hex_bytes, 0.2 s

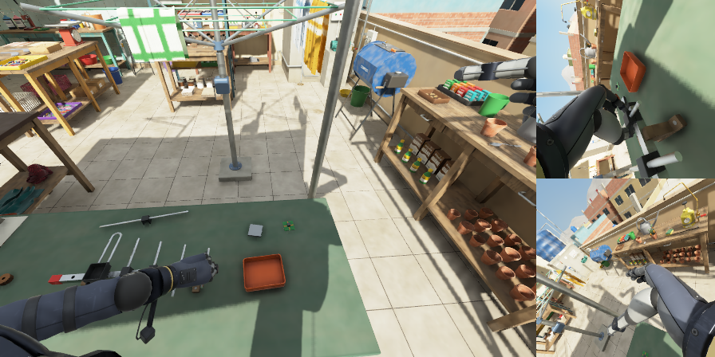R 286 86 278, -32 33 89, 95 11 30, 96, tips 15 -12 123, 21 106 124, 4 106 125, -13 107 122, -28 104 102. L -188 632 280, -5 77 64, -100 0 -8, 15, tips 13 -24 124, 15 -64 125, 6 -45 63, -10 -43 56, -22 -42 51. Base. Camera 721, 0 69 73, 100 0 0

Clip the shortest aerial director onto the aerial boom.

80080080080080080000080080080080080080080080080080080080080080080079B80A795800800800C178198157FF8017A680180180D85880180E82C7F680481A800800800
